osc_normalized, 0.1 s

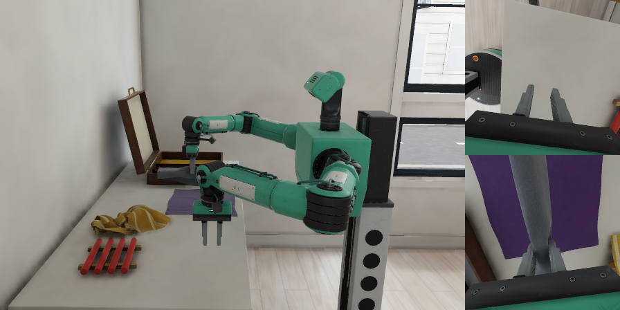R 584 -281 145, 0 1 -100, 0 100 1, 21. L 474 371 124, 0 0 -100, 100 0 0, 30. Base. Camera 437 1506 686, -2 -97 -25, -100 1 2

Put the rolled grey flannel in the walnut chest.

[-0.001, -0.002, 0.000, 0.000, 0.000, 0.000, 0.66, -0.001, -0.002, 0.001, 0.000, 0.000, 0.000, 0.46, 0.005, -0.023, 0.000]
